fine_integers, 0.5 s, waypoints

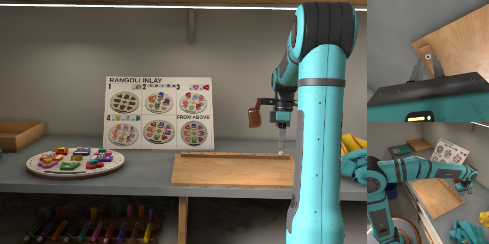R 639 179 59, 0 0 -100, -98 -18 0, 23. Camera -779 -64 404, 90 39 -19, 40 -92 2
63914,17933,5915,24068,-20156,-10,2330

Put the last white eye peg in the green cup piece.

63873,17883,3747,24072,-20161,-1,2330
